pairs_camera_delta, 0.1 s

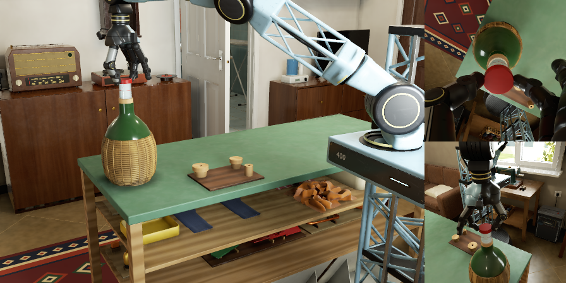R -304 -218 1514, -1 96 29, 53 -24 81, 43, tips 0 -29 175, 30 94 176, 0 37 177, -30 97 176. Base. Camera 612, -1 -95 -30

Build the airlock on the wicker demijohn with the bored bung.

position x=+0 y=-3 z=-3 rotation rx=-0.4 ry=+0.0 rz=+0.2 grip=-15 thumb thumb_x=+0 thumb_y=+19 thumb_z=-7 index index_x=+0 index_y=+0 index_z=+0 middle middle_x=+0 middle_y=-33 middle_z=-11 ring ring_x=+0 ring_y=+0 ring_z=+0 | base forward=+0 left=+0 turn_left=+0.0
